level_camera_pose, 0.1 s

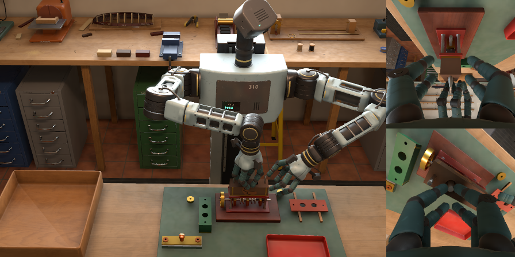R 176 1008 1094, 0 100 0, 85 0 53, 8, tips 19 -12 132, 19 13 132, -19 10 131, -19 -10 131. L 274 1029 1108, -67 74 2, -2 0 -100, 53, tips 19 34 131, 19 -34 131, -19 -34 131, -19 34 131. Base. Camera 2026, 0 59 81, 100 0 0
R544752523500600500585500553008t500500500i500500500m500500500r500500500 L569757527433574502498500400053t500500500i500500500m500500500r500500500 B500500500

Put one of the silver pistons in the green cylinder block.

R544753523500600500585500553000t500502499i500498499m500494500r500506500 L566760527433574501498500400033t500488500i500512500m500512500r500488500
